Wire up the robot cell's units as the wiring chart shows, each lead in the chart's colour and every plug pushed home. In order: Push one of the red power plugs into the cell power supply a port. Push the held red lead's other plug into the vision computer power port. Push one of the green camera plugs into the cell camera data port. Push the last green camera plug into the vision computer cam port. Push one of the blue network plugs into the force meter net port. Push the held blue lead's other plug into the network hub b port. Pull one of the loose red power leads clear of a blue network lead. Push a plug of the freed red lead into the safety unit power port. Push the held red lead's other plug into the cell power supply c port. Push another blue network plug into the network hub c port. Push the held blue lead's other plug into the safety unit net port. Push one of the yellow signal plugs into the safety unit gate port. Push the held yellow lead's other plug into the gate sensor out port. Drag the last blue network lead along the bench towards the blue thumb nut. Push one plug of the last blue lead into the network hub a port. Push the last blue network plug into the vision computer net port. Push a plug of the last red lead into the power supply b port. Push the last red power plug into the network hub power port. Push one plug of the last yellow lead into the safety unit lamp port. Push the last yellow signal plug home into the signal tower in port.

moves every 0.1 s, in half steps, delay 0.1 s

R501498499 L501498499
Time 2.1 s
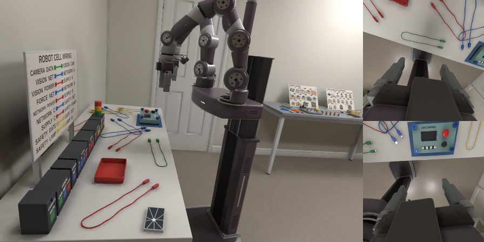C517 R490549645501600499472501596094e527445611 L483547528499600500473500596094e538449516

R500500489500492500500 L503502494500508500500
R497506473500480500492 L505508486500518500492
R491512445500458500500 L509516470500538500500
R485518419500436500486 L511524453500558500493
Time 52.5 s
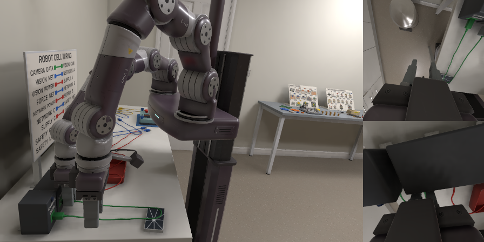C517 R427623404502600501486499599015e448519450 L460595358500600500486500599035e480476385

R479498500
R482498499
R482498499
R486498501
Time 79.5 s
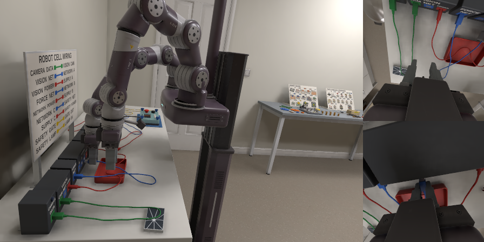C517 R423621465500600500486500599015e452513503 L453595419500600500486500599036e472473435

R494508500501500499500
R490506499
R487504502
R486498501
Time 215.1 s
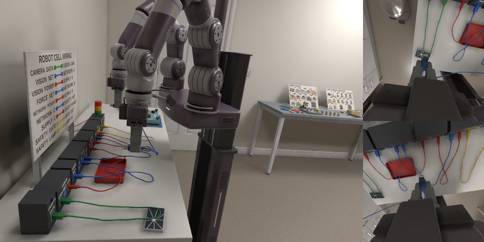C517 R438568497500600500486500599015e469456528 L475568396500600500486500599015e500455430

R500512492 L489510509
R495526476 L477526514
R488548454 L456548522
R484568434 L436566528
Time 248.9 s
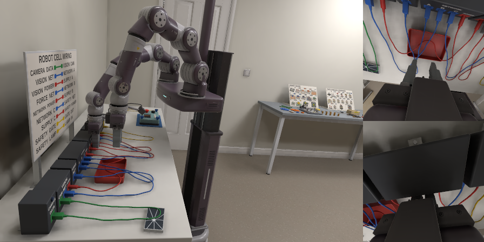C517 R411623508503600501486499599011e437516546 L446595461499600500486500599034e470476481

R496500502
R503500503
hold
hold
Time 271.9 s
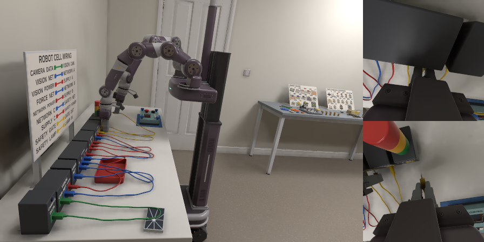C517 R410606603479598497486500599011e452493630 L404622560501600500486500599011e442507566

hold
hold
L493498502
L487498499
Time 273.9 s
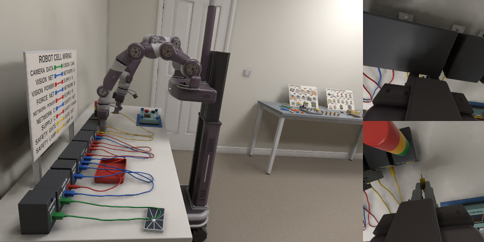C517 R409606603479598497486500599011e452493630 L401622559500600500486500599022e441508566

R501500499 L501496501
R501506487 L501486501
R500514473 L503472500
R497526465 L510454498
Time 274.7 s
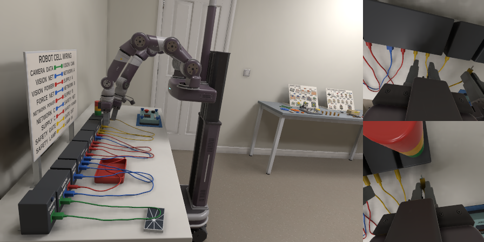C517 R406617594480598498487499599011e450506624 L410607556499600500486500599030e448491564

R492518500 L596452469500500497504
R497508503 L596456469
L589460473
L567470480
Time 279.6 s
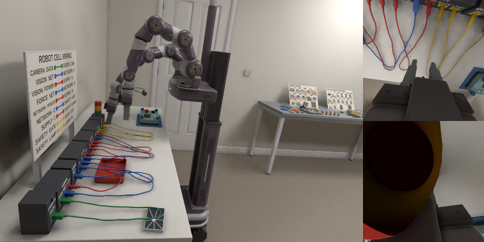C517 R400622593482598498486499599011e446513624 L436595547500600500486500599034e463474558

R476498500
R472498498
R469498499499502507500
R474498498
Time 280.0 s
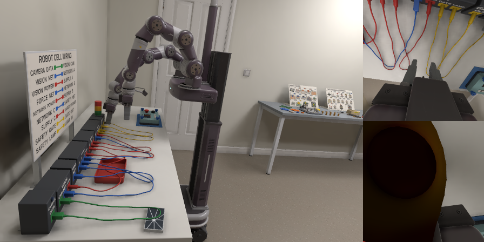C517 R400622593484599499486499599012e445515624 L437595548500600500486500599034e463474558

R480498501 L496500502500500500500
R487498502
R493496502
R494496503
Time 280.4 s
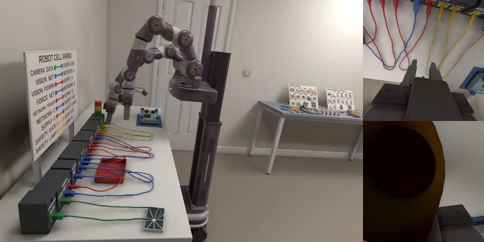C517 R400622593483598498486499599011e445514624 L436595547500600500486500599034e463474558

hold
hold
R487498502499502507500
R480498501499502510500
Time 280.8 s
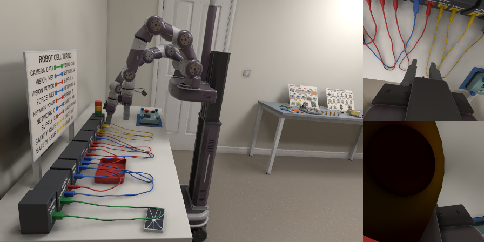C517 R400622593482598498486499599011e446514624 L436595547500600500486500599034e463474558

R473498500498502511500
R469498499498500511500 L497500503
R469498499499502507500
R470498500500502503500
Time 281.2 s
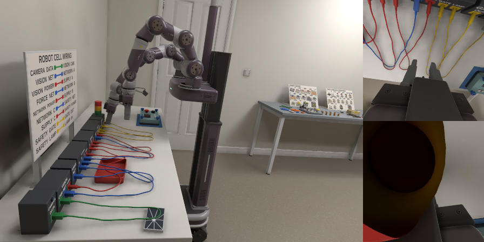C517 R399622592479598498486499599012e446515624 L437595548500600500486500599034e463474558

R477498501500502497500
R480498501498502496500
R480498501500502497500
hold
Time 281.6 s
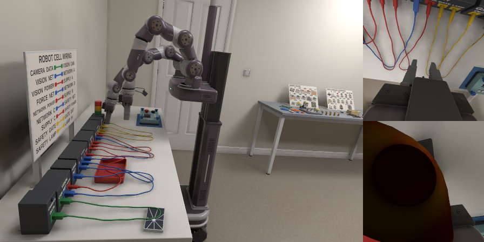C517 R398622592486599499486500599011e444516624 L436595548500600500486500599034e463474558

R480500501500500508500
R480500501499500513500
R477500501
hold
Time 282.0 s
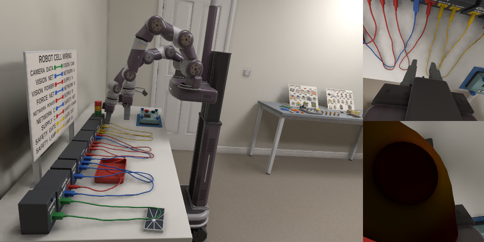C517 R398622592484599499486499599011e444516624 L436595548500600500486500599034e463474558

R476498500
R473498500
hold
R473498500498502509500
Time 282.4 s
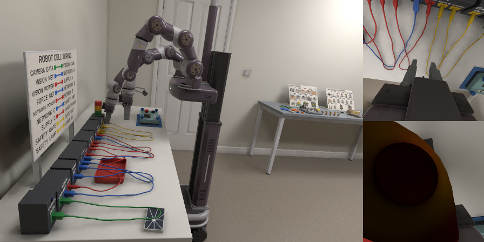C517 R398622592484599499486499599011e444516624 L437595548500600500486500599034e463474558

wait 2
R480498501
R490498502
R497498503
R502498504
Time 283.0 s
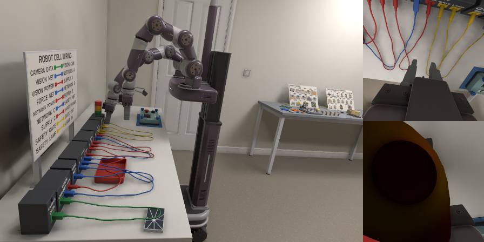C517 R398622592482598498486499599011e445514624 L436595548500600500486500599034e463474558

R503498506
hold
hold
R509496505 L503498503
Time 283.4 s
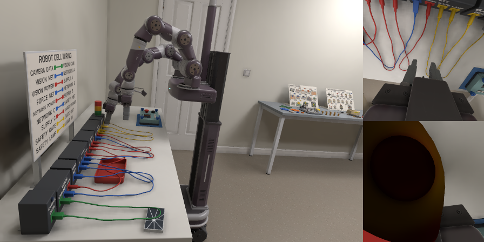C517 R398622592481598498486500599011e445514624 L436595548500600500486500599034e463474558

R513496507
R520496508
R529496507
R534494510
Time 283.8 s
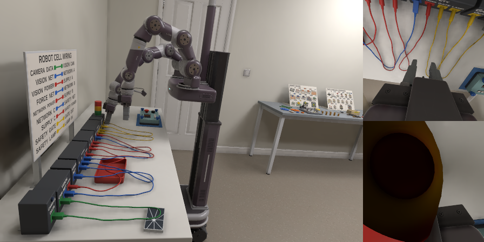C517 R399622592480598497487500599011e447512624 L435595548500600500486500599034e463474558

R533492508
R520490505
R511494502
R506496503
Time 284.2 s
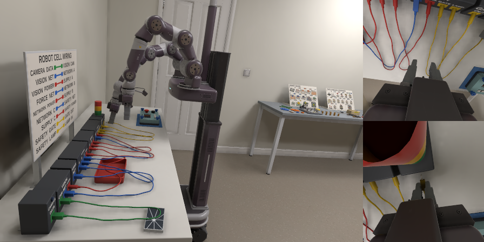C517 R405620593480598498487499599011e448509623 L436595548500600500486500599034e463474558

hold
hold
hold
R499500501501500499500
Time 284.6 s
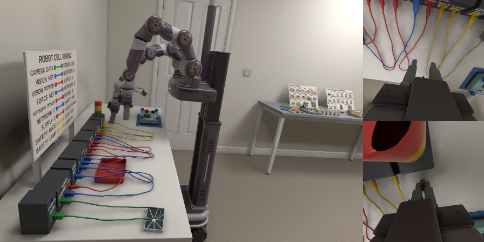C517 R405620594481598498487499599011e449509623 L436595548500600500486500599034e463474558

R494504500500500497500
R490504499498500496500
R487502499498498496500
R486502501
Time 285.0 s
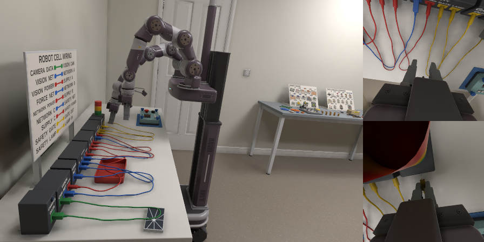C517 R403621593483599498487499599011e447511624 L436595548500600500486500599034e463474558

R486500501500500500500
R489498500
R489496500
hold
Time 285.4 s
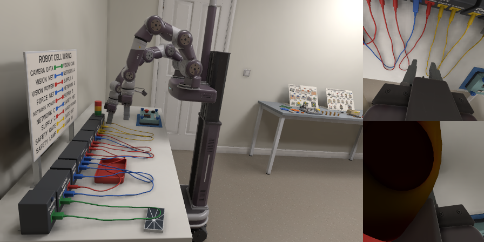C517 R401622593485599498486499599011e445513624 L436595548500600500486500599034e463474558

hold
R496498502
hold
hold
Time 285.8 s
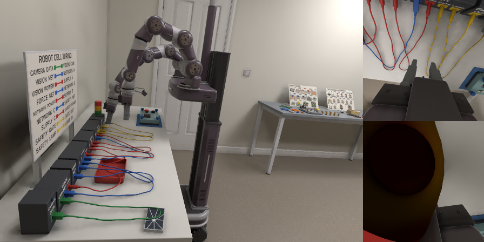C517 R400622593484599498486500599011e445513624 L436595548500600500486500599034e463474558

R494498503
R490498502
R483498501
R477498501
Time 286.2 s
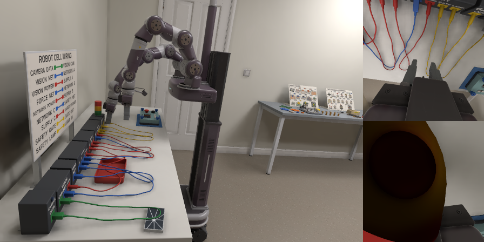C517 R399622592485599499486499599011e445514624 L436595548500600500486500599034e463474558

R476498500
R479498500
R486498501
R490498502
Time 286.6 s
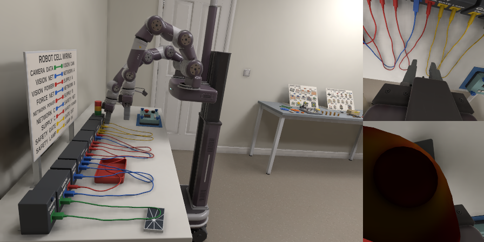C517 R398622592486599499486499599011e444516624 L436595548500600500486500599034e463474558

R497498503
R503498503
R504498504
hold
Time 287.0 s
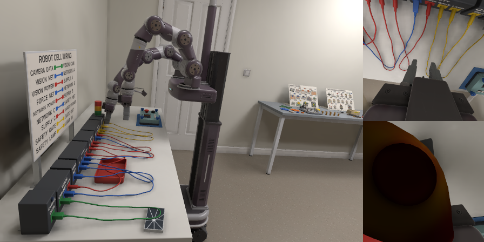C517 R398622592484599498486500599011e445514624 L435595548500600500486500599034e463474558

hold
R502498504
R500498503501500501511
hold
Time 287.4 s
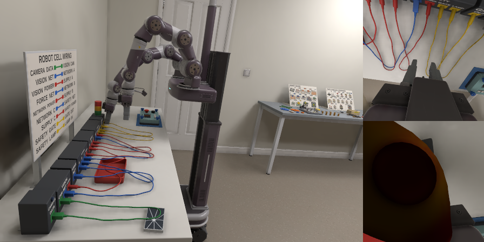C517 R398622592484599499486499599022e445514624 L436595548500600500486500599034e463474558

hold
hold
R503494503
R516480504
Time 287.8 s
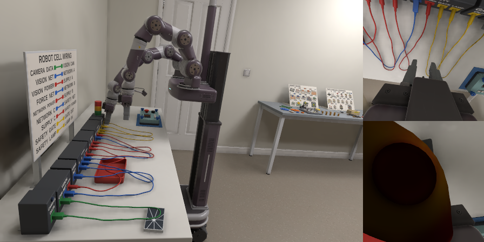C517 R398621593484599499486499599022e445514624 L436595548500600500486500599034e463474558

R530466506
R537458507
R534458507 L503496500500500500515
R523466505 L504486493
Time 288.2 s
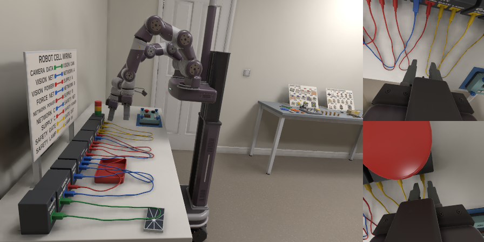C517 R405614593483599498486499599022e449504624 L436595547500600500486500599046e463474558

R509470502500500497504 L505472483500500500534
R506456505 L510452468
R513440512500500497516 L511440458499500501515
R529432524500500494500 L511448464
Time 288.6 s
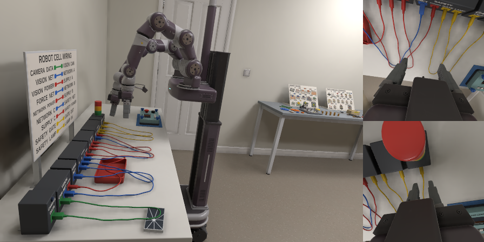C517 R407604594484599498486500599042e451495626 L437586541500600500486500599094e469468556

R545432536501500490524 L509462476
R557436547502502489500 L505480488
R565438554502502486520
R566442552504500484500
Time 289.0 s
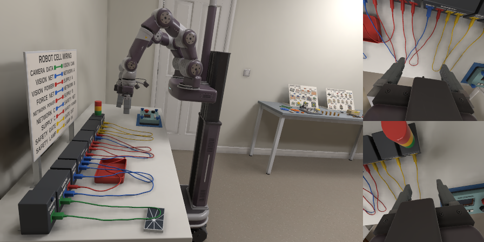C517 R418590604491600499487500599087e457479633 L438581537500600500486500599094e472465555

R560448547502500486507
R545462536502500489500
R531476526502500491500
R515488514
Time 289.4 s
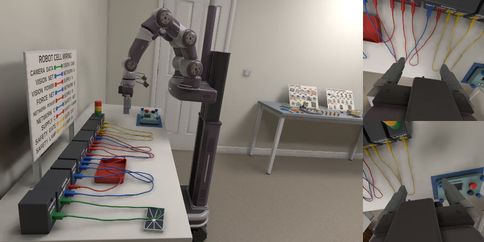C517 R427582611499600500486500599094e462470639 L439581537500600500486500599094e472465555

hold
hold
hold
hold
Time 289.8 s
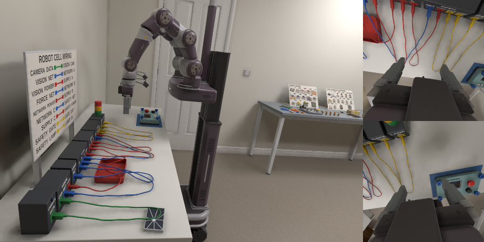C517 R428581611500600500486500599094e463470639 L438582537500600500486500599094e472465555

hold
hold
hold
hold
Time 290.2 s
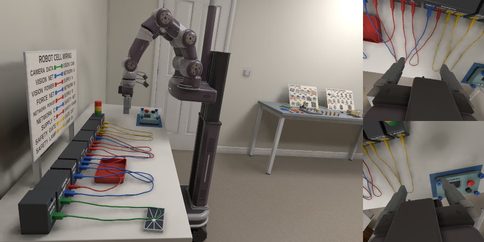C517 R428581612500600500486500599094e463470639 L438581537500600500486500599094e472465555

hold
hold
hold
hold
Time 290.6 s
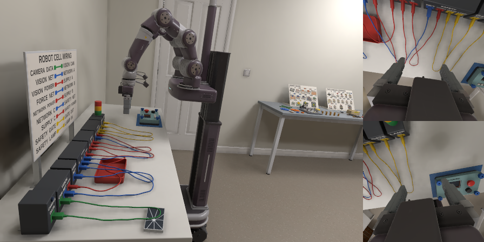C517 R428581611500600500486500599094e463470639 L438581537500600500486500599094e472465555

done
